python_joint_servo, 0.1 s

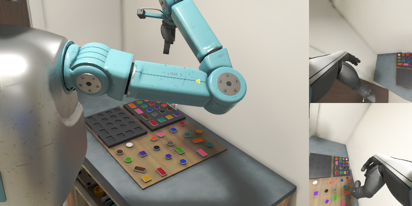R joints 16 76 23 131 79 -96 36, 363 -387 410, 2 2 -100, 100 -3 2, 21, tips 17 22 106, 17 72 107, 6 44 74. L joints 117 1 -59 70 66 -113 60, 473 -8 598, 0 0 -100, -100 0 0, 96, tips 15 12 123, 21 -106 124, 4 -106 125. Torso joints 436. Base. Camera -668 -440 830, 86 7 -51, 10 -99 3
right.servo_j([0.272, 1.329, 0.404, 2.278, 1.374, -1.674, 0.633])
right.gripper.move(0.021)
right.move_thumb(0.017, 0.022, 0.106)
right.move_index(0.017, 0.072, 0.107)
right.move_middle(0.006, 0.044, 0.074)
left.servo_j([2.040, 0.017, -1.033, 1.221, 1.148, -1.971, 1.055])
left.gripper.move(0.096)
left.move_thumb(0.015, 0.012, 0.123)
left.move_index(0.021, -0.106, 0.124)
left.move_middle(0.004, -0.106, 0.125)
torso.move(0.436)
base.move(0.000, 0.000, 0.000)

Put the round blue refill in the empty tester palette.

right.servo_j([0.195, 1.207, 0.416, 2.269, 1.214, -1.639, 0.637])
right.move_thumb(0.016, 0.022, 0.106)
left.servo_j([2.041, 0.016, -1.033, 1.219, 1.148, -1.972, 1.055])
